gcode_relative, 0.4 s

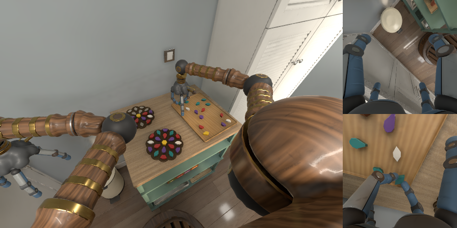R 714 -501 48, 0 0 -100, 45 89 0, 18, tips 0 -19 179, 140 0 162, 0 19 180, -141 0 162. L 604 328 120, 0 0 -100, 0 -100 0, 195, tips 0 110 179, 110 0 179, 0 -110 179, -110 0 179. Base. Head -32 46. Camera 106 -47 710, 59 -37 -72, -53 -85 0

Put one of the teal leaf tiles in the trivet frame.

T1 G91 G1 X-3.1 Y63.4 Z12.4 A0.0 B-0.1 C4.1 S3.2
T1 M100 (ring) 1.5 0.0 1.3
